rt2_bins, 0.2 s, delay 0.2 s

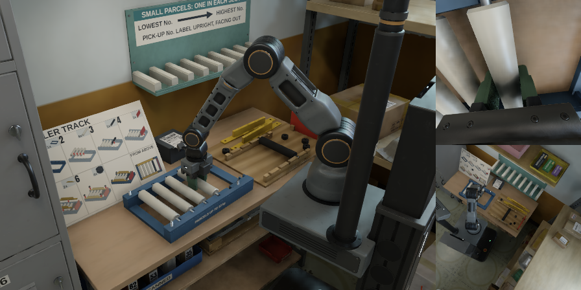R 459 150 49, 0 0 -100, -9 -100 0, 31. Base. Camera -284 970 852, 54 -67 -51, -78 -63 1

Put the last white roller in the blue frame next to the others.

0 128 128 128 128 128 128 255 128 128 128
